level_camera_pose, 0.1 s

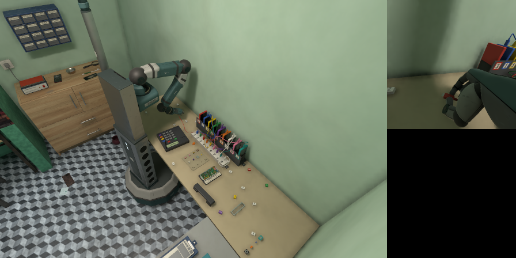R -111 1207 1322, 3 86 51, 100 -1 -4, 1, tips 19 35 107, 18 58 108, 7 45 63. Base. Camera 1249, 1 73 69, 100 -1 0
R472802581503586551600499496001t500500500i500500500m500500500 B500500500

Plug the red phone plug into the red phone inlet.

R478793576498594533600500505000t502523483i505478482m500499500
